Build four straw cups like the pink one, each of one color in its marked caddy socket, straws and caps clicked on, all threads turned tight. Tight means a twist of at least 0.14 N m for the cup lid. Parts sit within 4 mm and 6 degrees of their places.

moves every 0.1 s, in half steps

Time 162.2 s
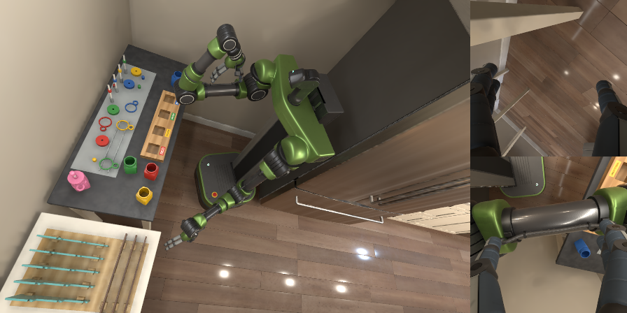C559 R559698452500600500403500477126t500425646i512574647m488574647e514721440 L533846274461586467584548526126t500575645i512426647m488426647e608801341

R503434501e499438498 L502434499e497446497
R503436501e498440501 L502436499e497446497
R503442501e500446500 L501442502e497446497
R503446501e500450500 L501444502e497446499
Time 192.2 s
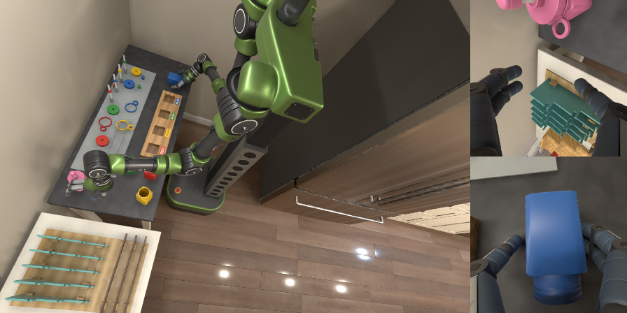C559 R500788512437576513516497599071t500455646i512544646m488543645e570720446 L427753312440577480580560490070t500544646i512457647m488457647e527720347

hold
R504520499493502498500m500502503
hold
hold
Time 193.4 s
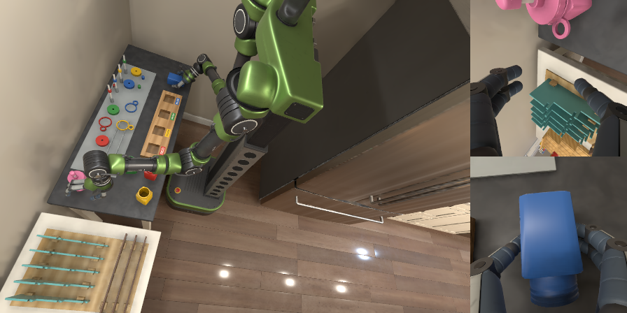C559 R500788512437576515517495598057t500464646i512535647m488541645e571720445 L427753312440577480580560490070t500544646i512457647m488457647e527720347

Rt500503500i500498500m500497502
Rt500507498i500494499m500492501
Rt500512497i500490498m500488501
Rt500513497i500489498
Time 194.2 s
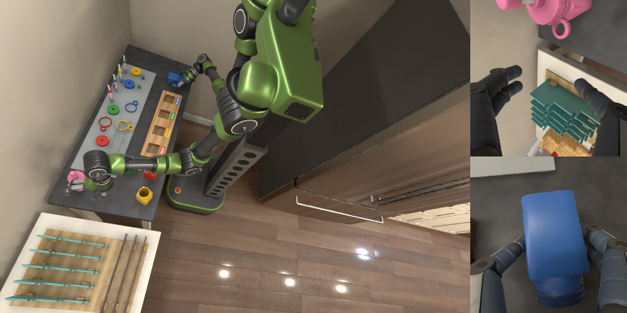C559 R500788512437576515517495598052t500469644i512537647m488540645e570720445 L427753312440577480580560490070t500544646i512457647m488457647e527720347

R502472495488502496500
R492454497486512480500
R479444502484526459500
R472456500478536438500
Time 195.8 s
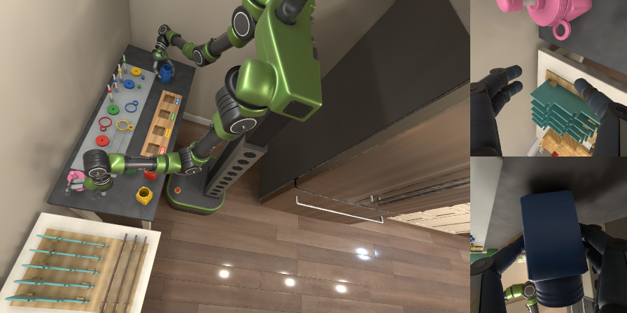C559 R484780511537565433587502550051t500468644i512536647m488537646e532709498 L426753312440577480580559490070t500544646i512457647m488457647e527720347

hold
hold
hold
hold
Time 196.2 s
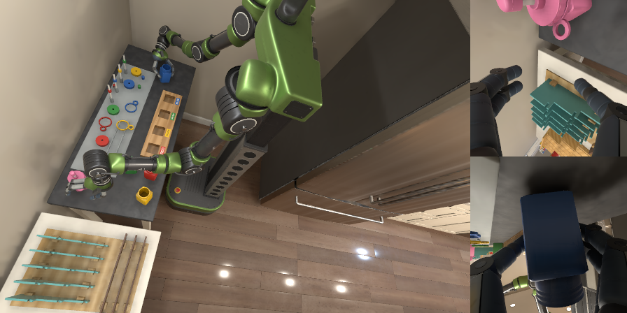C559 R484780511536561429588503547051t500468644i512536647m488537646e531708500 L427753312440577480580559490070t500544646i512457647m488457647e527720347

R501510502507500502500
R500520504512500502500
R500524504
R501522502
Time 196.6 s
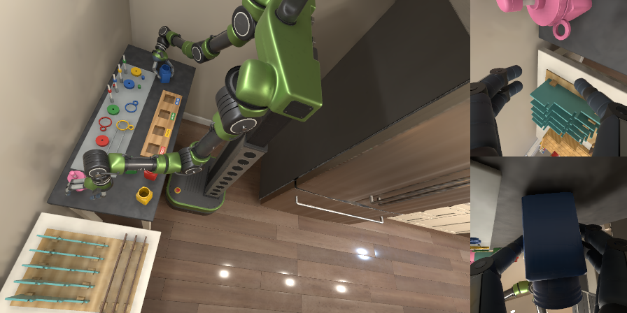C559 R484782512535564432588501547051t500468644i512536647m488536646e531708500 L427753312440577480580559490070t500544646i512457647m488457647e527720347

R502522499i500488498m500494499
R502522499
hold
hold
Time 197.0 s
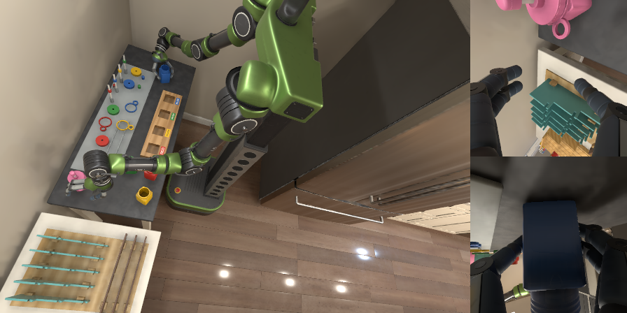C559 R484784512535565432588501547051t500468644i512536647m488536646e529706502 L427753312440577480580560490070t500544646i512457647m488457647e527720347

hold
R504508499
hold
Rt500509499i500490499m500495499
R504504499t500503500i500497500m500498500
R504500499t500499500i500501500m500501500
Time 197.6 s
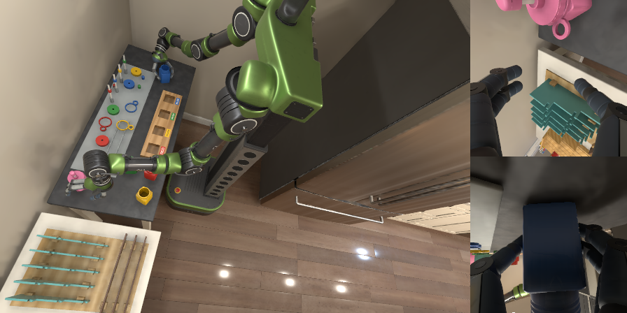C559 R484785512535565433588501547052t500467645i512537647m488536646e529706502 L427753312440577480580559490070t500544646i512457647m488457647e527720347

Rt500498500i500502500m500502500
R504494499t500497500i500503500m500504500
R504478499t500496500i500504500m500505500
R503454497t500492500i500505500
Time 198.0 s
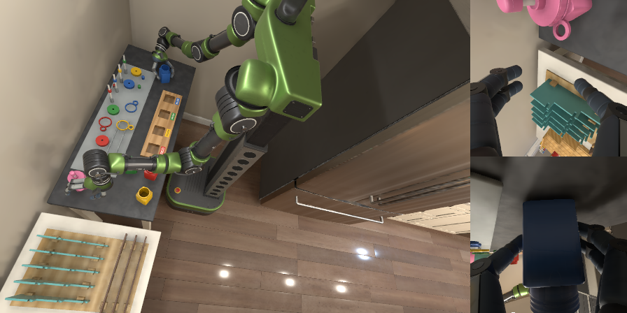C559 R484783512535565433588501547060t500463645i512541647m488540646e530708500 L426753312440577480580559490070t500544646i512457647m488457647e527720347

R503420497t500493501i500502500
R501394497504500500500
R502392499518508508500
R502404499534516515500
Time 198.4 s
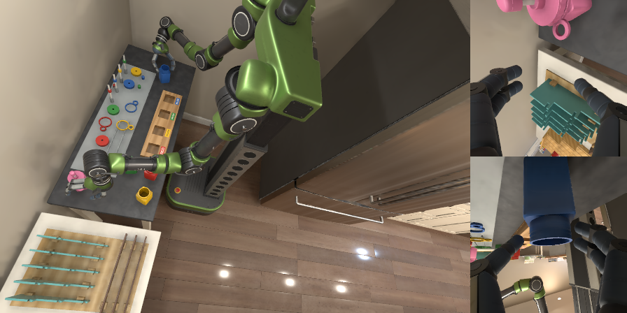C559 R483766513532571437589500545068t500457645i512542647m488542646e537713493 L427753312440577480580559490070t500544646i512457647m488457647e527720347

R504424499551524521500
R504446499568530525500
R503466497577532525500
R503480497580532522500
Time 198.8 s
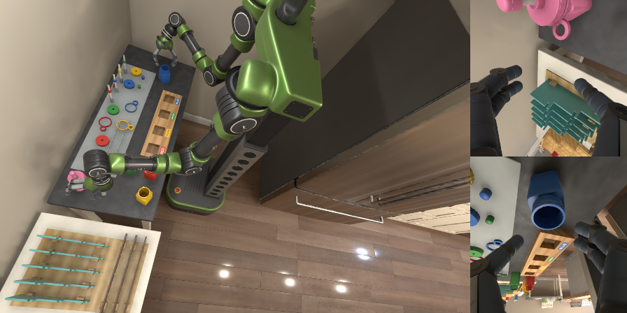C559 R483758513511594467596498528068t500457646i512542647m488542646e550720477 L427753312440577480580559490070t500544646i512457647m488457647e527720347

R501488497571528517500
R500494500558524511500
R501496502539516506500
hold
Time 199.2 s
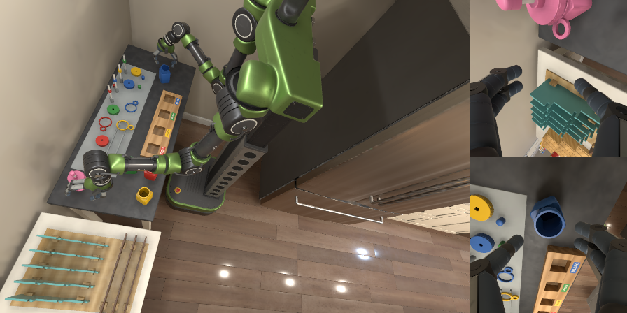C559 R483757514503600499599498514068t500457646i512542647m488542646e562722463 L427753312440577480580559490070t500544646i512457647m488457647e527720347

R501500502507502502500
hold
hold
hold
R505516502t500505500i500495500m500495501
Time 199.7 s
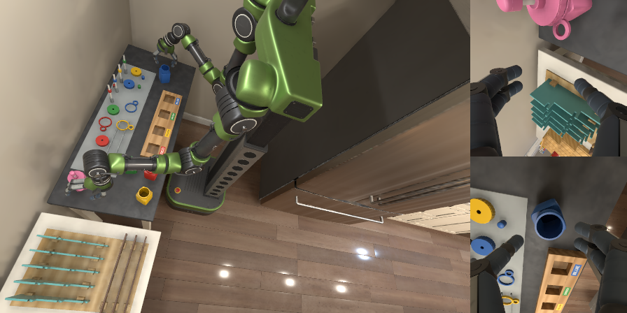C559 R483757514502600501599498513068t500457646i512542647m488542646e563722462 L426753312440577480580559490070t500544646i512457647m488457647e527720347

R504534505498502501500
R504550505t500505500i500495500m500495500
R503550503i500498500
R503542501t500507499i500494499m500494499
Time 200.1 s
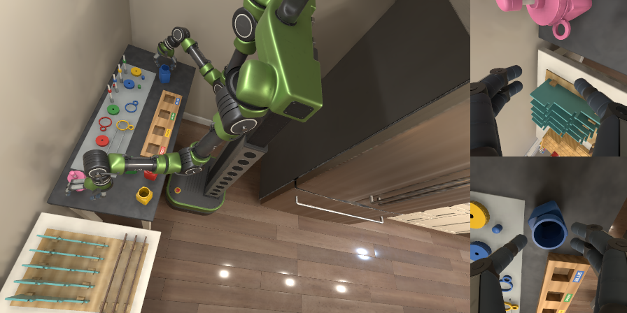C559 R483764515502600500599498513057t500462646i512537647m488537646e564722462 L427753312440577480580559490070t500544646i512457647m488457647e527720347

R502530499t500501500i500499500m500499500
R502516499t500499500
hold
hold
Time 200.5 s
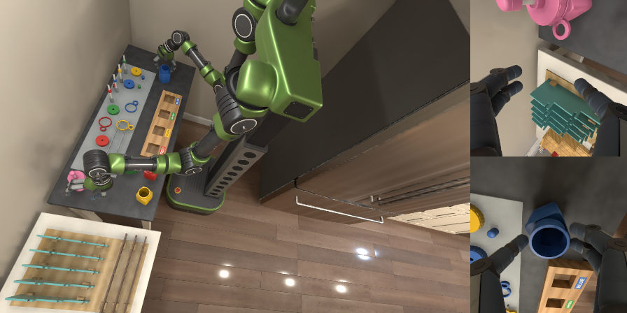C559 R483768515502600500599498513055t500463645i512536647m488535646e565722461 L427753312440577480580559490070t500544646i512457647m488457647e527720347

hold
Rt500504500i500496500m500496500
Rt500505500i500495500m500495500
Rt500505500i500495500m500495500
Rt500505500i500495500m500495500
Rt500505500i500495500m500495500
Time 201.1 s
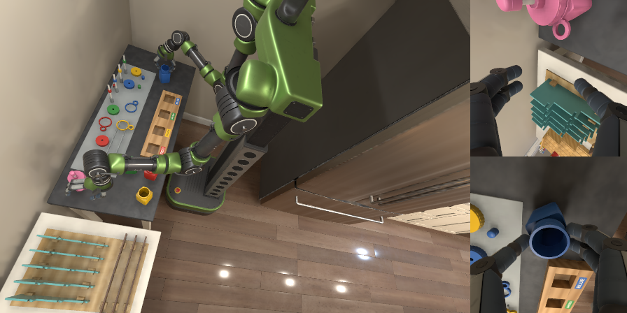C559 R483768515502600500599498513046t500468645i512531647m488531647e565722461 L427753312440577480580559490070t500544646i512457647m488457647e527720347

Rt500499500i500495500m500501500
Rt500502499i500498499m500498499
R502500499t500506499i500497499m500496499
Rt500511498i500495499m500493499
Ri500494499
Ri500493499m500493499
Rm500492499
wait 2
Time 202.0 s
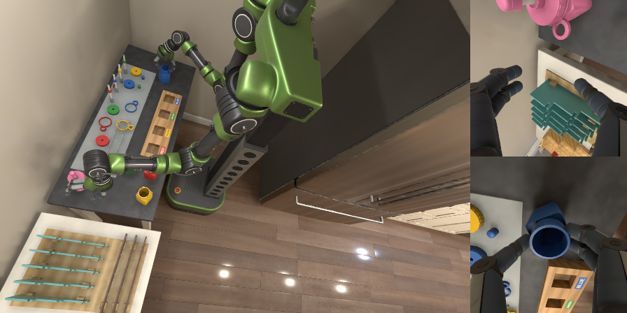C559 R483768515502600500599498513043t500470645i512529647m488530647e565722461 L427753312440577480580559490070t500544646i512457647m488457647e527720347

R503472497501498502500
R504444490501492502500
R515420466502474506500
R525418438502456510500
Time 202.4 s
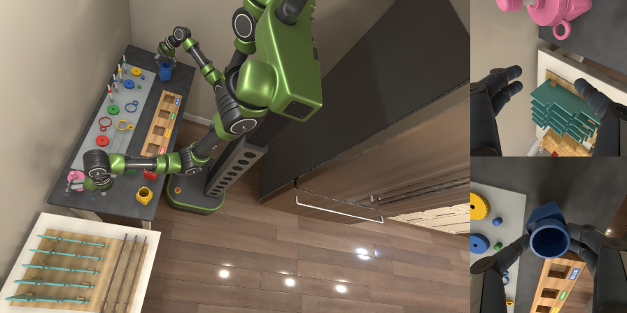C559 R484761513501600501598499518043t500470645i512529647m488530647e565722461 L426753312440577480580559490070t500544646i512457647m488457647e527720347

R537434414501438513500
R542456399500428515500
R543476392498422516500
R543490391496420517500
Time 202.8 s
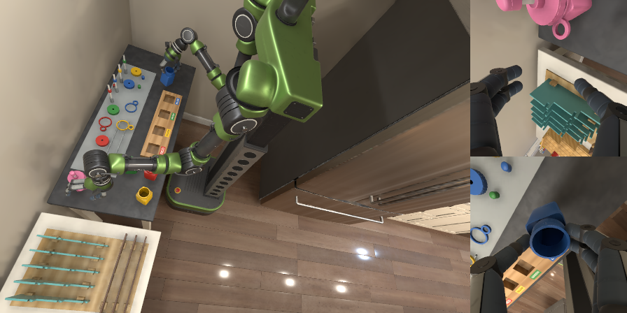C559 R491751493490600499579508561043t500470645i512529647m488530647e574721454 L427753312440577480580559490070t500544646i512457647m488457647e527720347

R542498395493420516500
R539504403493426514500
R532516423494440511500
R523526444495458509500
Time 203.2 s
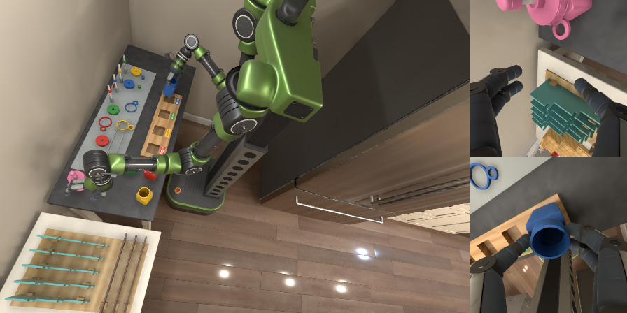C559 R497752477484598491546515587043t500470645i512529647m488530647e582719449 L427753312440577480580559490070t500544646i512457647m488457647e527720347

R513522469495478504500
R507512486
hold
hold
hold
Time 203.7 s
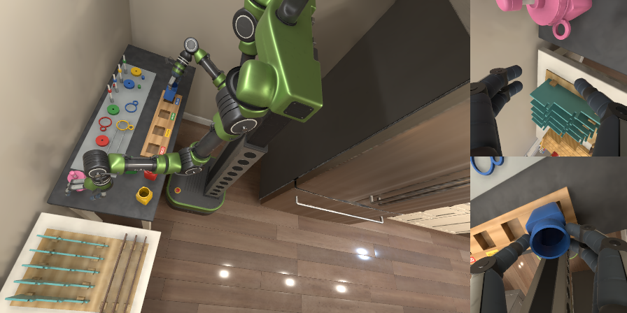C559 R498755474484598488540517590043t500470645i512529647m488530647e584719448 L426753312440577480580559490070t500544646i512457647m488457647e527720347

R502508499
R503518497498498501500
R503522497
R504520499
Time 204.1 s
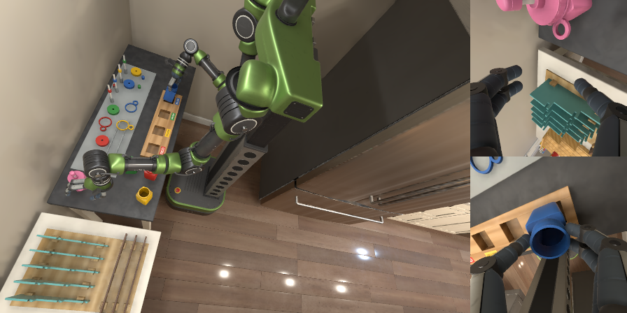C559 R498757474484598488540518590043t500470645i512529647m488530647e584719448 L427753312440577480580559490070t500544646i512457647m488457647e527720347

R506514504
R512508508
R514502509502500499500
R514500507503500497500
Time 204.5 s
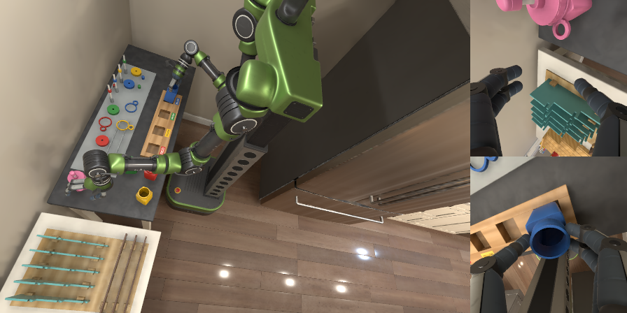C559 R499759475484598488539518590043t500470645i512529647m488530647e584719447 L427753312440577480580559490070t500544646i512457647m488457647e527720347

R505502502506500493500
R497504497507500491500
R491510493511500485500
R485514489512500482500
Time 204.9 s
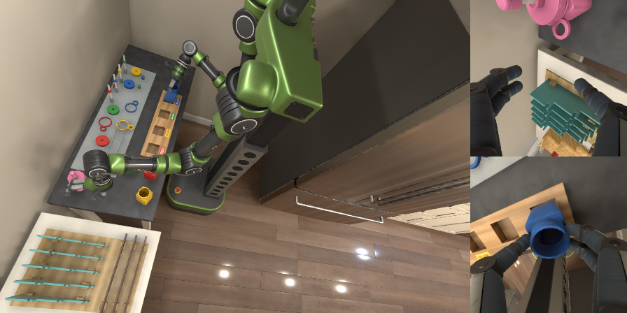C559 R499760475489599492540512591042t500470645i512529647m488530647e584719449 L427753312440577480580559490070t500544646i512457647m488457647e527720347

R482516488514500481500
R484514487513500484500
R490510491
hold
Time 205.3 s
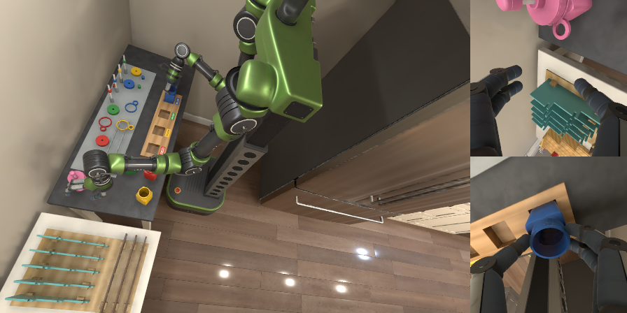C559 R496763473500600499541501591042t500470645i512529647m488530647e582720454 L426753312440577480580559490070t500544646i512457647m488457647e527720347

hold
hold
R499508496502500499500
R493516494503500497500
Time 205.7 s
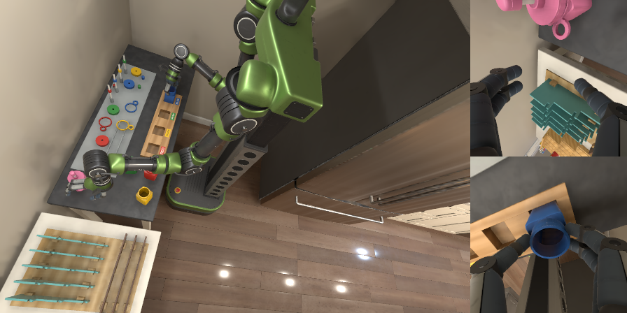C559 R496764472500600500541500591042t500470645i512529647m488530647e581720454 L427753312440577480580559490070t500544646i512457647m488457647e527720347

R493520494503500497500
R497516497
hold
hold
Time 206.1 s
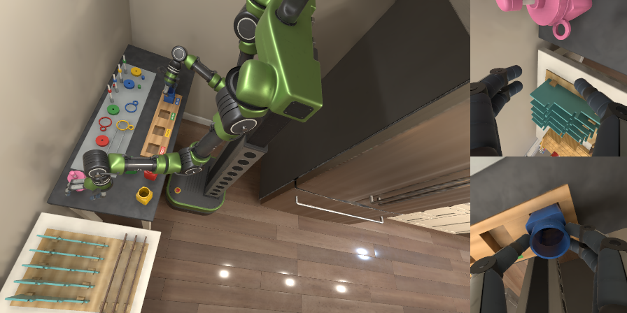C559 R495766472502600501541498591042t500470645i512529647m488530647e581720455 L427753312440577480580559490070t500544646i512457647m488457647e527720347

R504502500
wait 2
Rt500506499i500495499m500494499 L506478500497502508500
R502500499t500502500i500498500m500498500 L513456495495508515500
Rt500499500i500501500m500501500 L532438483493524514500
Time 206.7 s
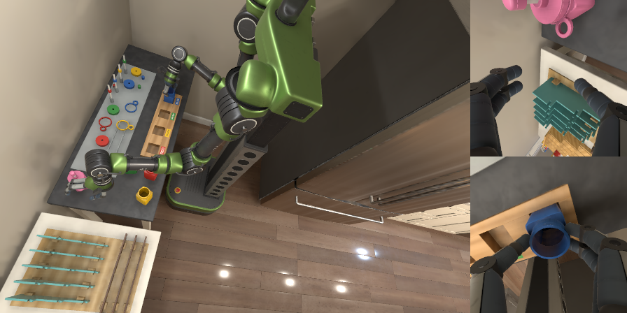C559 R495766472502600501541498591043t500469645i512530647m488530647e581720455 L427750312437575480577562488070t500544646i512457647m488457647e529720348

R503494501t500498500i500502500m500502500 L550432469491540504500
R504474500t500497500i500503500m500503500 L567440456488556492500
R502450493t500496500i500504500m500504500 L577456450486566480500
R498432458t500496500i500505500m500504500 L583474448483570472500
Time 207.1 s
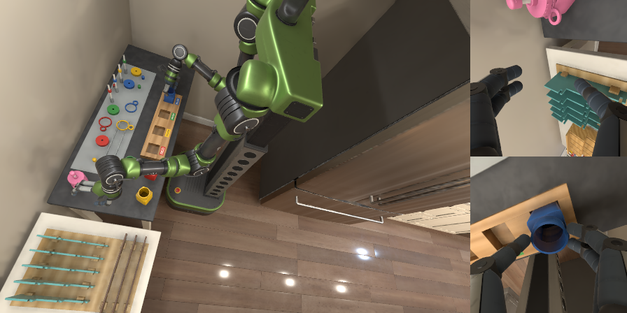C559 R495764472501600501541498591048t500467646i512532647m488532647e581720455 L435740307433574492572561466070t500544646i512457647m488457647e534721347

R495432416500498500500 L584484447480572467500
R492452376t500498500 L583490448479570463500
R490476351500496500500i500501500 L583494448478570461500
R492494338 L581498449479570459500
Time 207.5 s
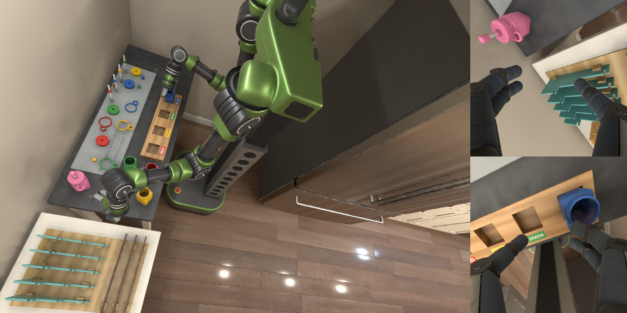C559 R493753453502600502540497592055t500463646i512536647m488535647e582720461 L452738296453588510556539427070t500544646i512457647m488457647e534721345

R492498333498496501500 L581498450481570458500
R491500331 L580494451483570457500
R491500331498496501500 L580486451485572461500
R489500330 L580472453483572468500
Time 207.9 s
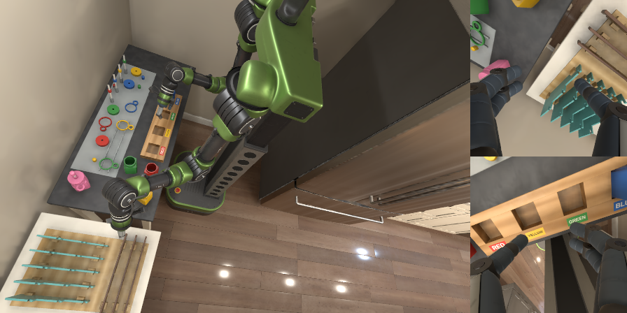C559 R491753427502600502538497592055t500463646i512536647m488536647e575721466 L465738288479597514531521407070t500544646i512457647m488457647e532720342

R491500331498496501500 L580460453481570475500
R491498331 L578446458479566485500
R491498331496496501500 L571438463478560489500
R489498332 L557440471481548495500
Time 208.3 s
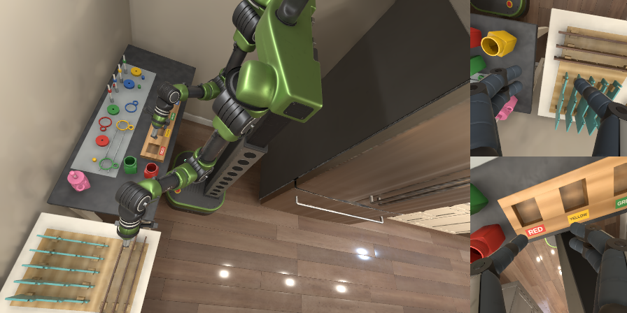C559 R489753393501600503536497593055t500463646i512536647m488536647e560722459 L480729279498600506487506401070t500544646i512457647m488457647e535721342

R490500334498496501500 L541452479486534497500
R490500340 L523470489491520499500
R490502351498496501500
R492514383
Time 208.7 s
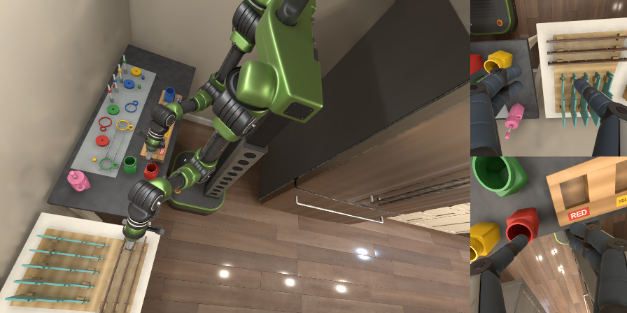C559 R487753364501600502534497594055t500463646i512536647m488536647e547719443 L485723276500600500472500404070t500544646i512457647m488457647e537721342

R496524420
R499522460
hold
hold
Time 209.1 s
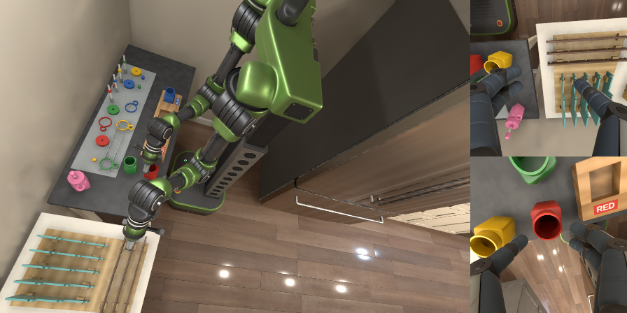C559 R486757353501600502533498594055t500463646i512536647m488536647e544716436 L485723276500600500472500404070t500544646i512457647m488457647e537721342

L503498503
R501500502
R501504502
R500518500501500502500
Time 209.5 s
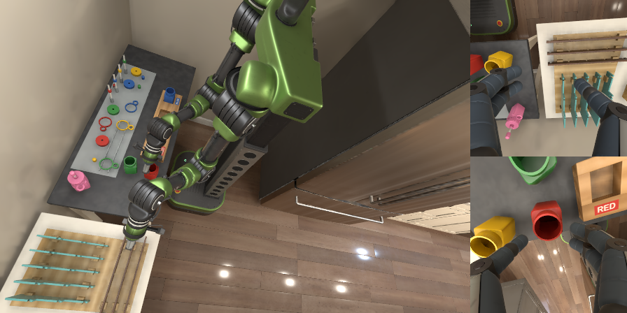C559 R486757353501600502533498594055t500463646i512536647m488536647e544716436 L485723276500600500472500404070t500544646i512457647m488457647e537721342

R500534500
R502548499
R503550501
R503542501
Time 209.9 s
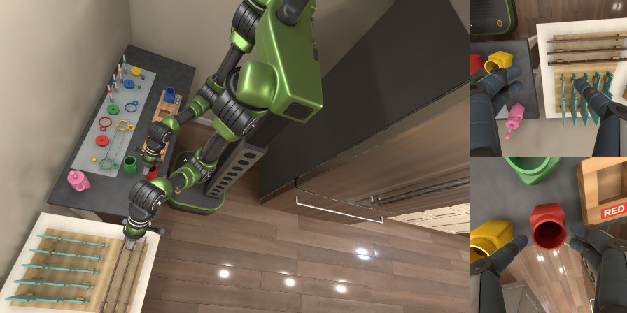C559 R486765353501600502533498594055t500463646i512536647m488536647e544717437 L486723276500600500472500404070t500544646i512457647m488457647e537721342

R501530502
R501516502
hold
hold
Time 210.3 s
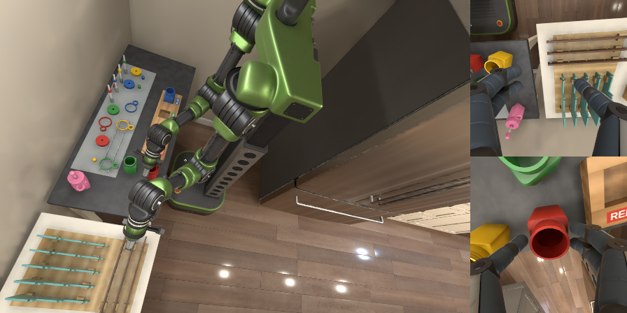C559 R486769353500600502533498594055t500463646i512536647m488536647e544717437 L485723276500600500472500404070t500544646i512457647m488457647e537721342

hold
hold
hold
R503498503
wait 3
Rt500504500i500495500m500495500
Rt500505500
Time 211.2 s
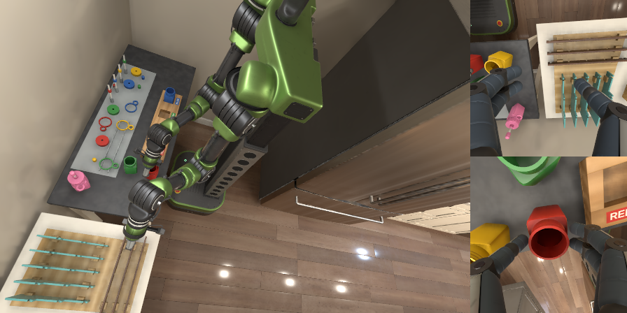C559 R486769353500600502533498594052t500465646i512534647m488534647e544717437 L485723276500600500472500404070t500544646i512457647m488457647e537721342

Rt500505500i500495500m500495500
Rt500505500i500494500m500494500
Rt500505500i500494500m500494500
Rt500500499i500494500m500499500
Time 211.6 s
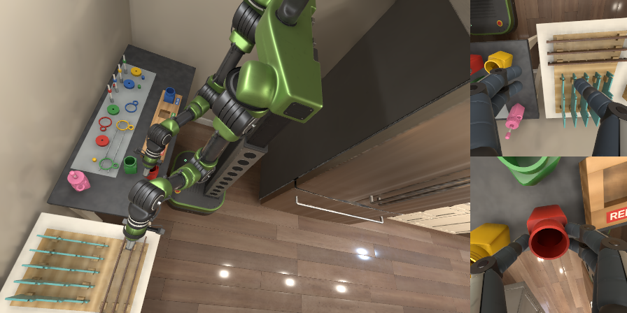C559 R486769353500600502533498594044t500468646i512529647m488530647e544717437 L485723276500600500472500404070t500544646i512457647m488457647e537721342

Rt500503499i500498499m500497499
Rt500507498i500496498m500495498
Rt500511498i500495498m500493498
Ri500494499
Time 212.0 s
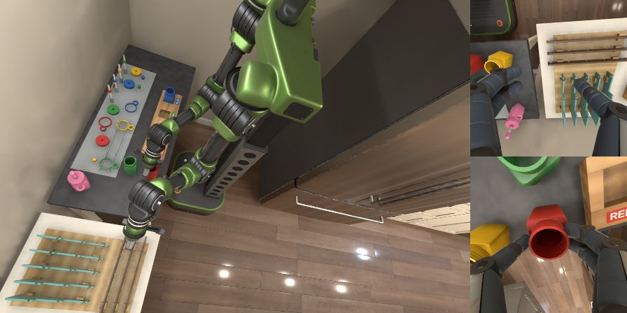C559 R486769353500600502533498594043t500469645i512529646m488530647e544717437 L485723276500600500472500404070t500544646i512457647m488457647e537721342

Ri500494499
hold
Rm500492498
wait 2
R501474504
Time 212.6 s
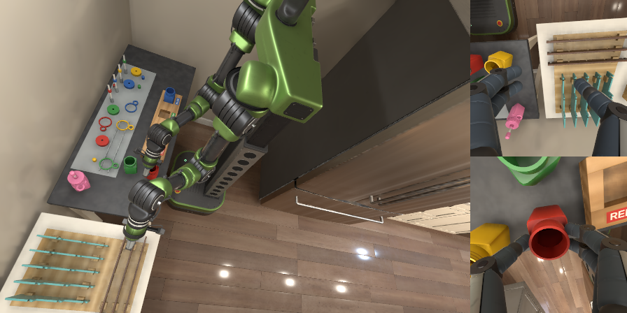C559 R486769353500600502533498594043t500469645i512529647m488530646e544717437 L485723276500600500472500404070t500544646i512457647m488457647e537721342

R502448510
R503424533498496505500
R504416565496492510500
R504430602491488514500
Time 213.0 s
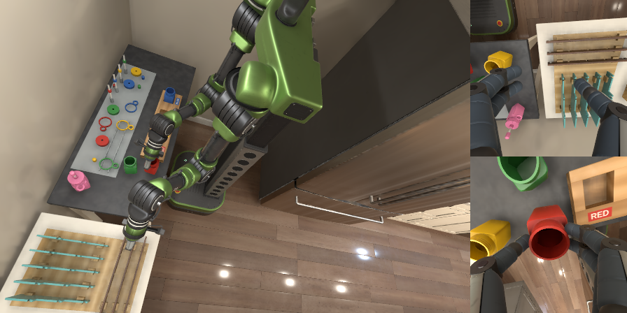C559 R486756360496600500530501595043t500469645i512529647m488530646e546718441 L485723276500600500472500404070t500544646i512457647m488457647e537721342

R505450627488484518500
R505476638488484518500 L503498503500500500500
R506492629488484518500
R505512599491488514500
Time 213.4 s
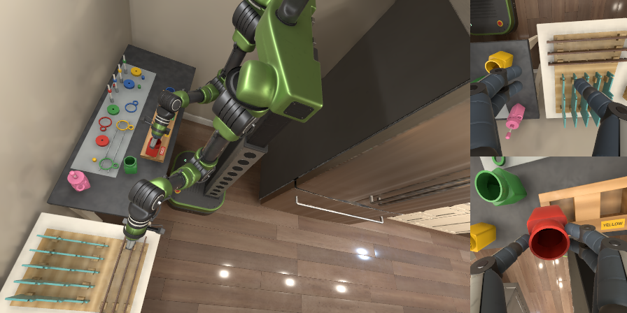C559 R486751380487599492522511597043t500469645i512529647m488530646e559722458 L486723276500600500472500404070t500544646i512457647m488457647e537721342

R502524566494492511500
R501522534
R501512514
hold
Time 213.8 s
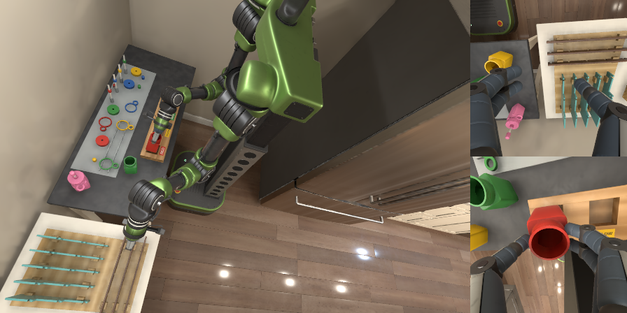C559 R486755389483598488517515597043t500469645i512529647m488530646e565722464 L486723276500600500472500404070t500544646i512457647m488457647e537721342

hold
hold
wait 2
R503508503
R503516503
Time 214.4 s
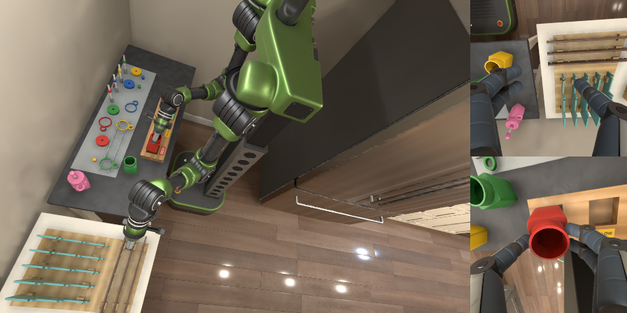C559 R486755389483598489518514597043t500469645i512529647m488530646e566722464 L486723276500600500472500404070t500544646i512457647m488457647e537721342

R503522503
R503520503500500500500
R506512504
R512506508
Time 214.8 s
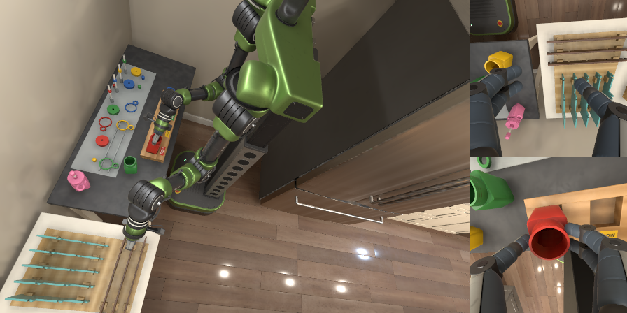C559 R486759389483598489518514597043t500469645i512529647m488530646e566722464 L485723276500600500472500404070t500544646i512457647m488457647e537721342

R514502509502500499500
R514500509503500497500
R506502504504500494500
R497504499507498491500
